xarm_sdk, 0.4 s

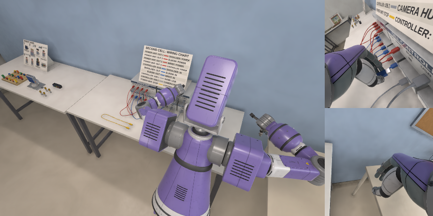R 467 -307 192, 7 6 -100, 78 -62 2, 25, tips 15 27 124, 24 67 125, 7 66 125, -10 41 66. L 539 383 125, 11 2 -99, 0 -100 -2, 10, tips 14 -35 124, 24 -59 125, 7 -60 125, -10 -43 56. Base. Camera -438 -95 1113, 64 34 -69, 45 -89 -3
right.set_servo_cartesian([466.7, -306.7, 192.1, 178.8, -5.2, 51.7])
right.set_gripper_position(222)
right.move_thumb(14.9, 26.6, 124.2)
right.move_index(23.5, 66.8, 125.5)
right.move_middle(6.6, 66.4, 125.0)
right.move_ring(-9.9, 40.5, 65.8)
left.set_servo_cartesian([539.1, 383.1, 125.4, -179.1, -6.4, 0.0])
left.set_gripper_position(85)
left.move_thumb(14.4, -35.0, 124.0)
left.move_index(24.5, -59.3, 124.6)
left.move_middle(7.2, -59.8, 125.0)
left.move_ring(-9.9, -43.4, 55.9)
base.move(0.0, 0.0, 0.0)

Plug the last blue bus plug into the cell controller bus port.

right.set_servo_cartesian([466.7, -306.7, 192.2, 178.8, -5.3, 51.7])
right.set_gripper_position(227)
right.move_thumb(15.1, 26.1, 124.2)
right.move_index(23.6, 66.3, 125.5)
left.set_servo_cartesian([559.1, 384.0, 125.6, -179.7, -6.9, 0.1])
left.set_gripper_position(0)
left.move_thumb(15.7, -54.1, 117.1)
left.move_index(22.8, -51.1, 121.7)
left.move_middle(5.8, -48.4, 119.1)
base.move(0.0, 0.1, 0.0)
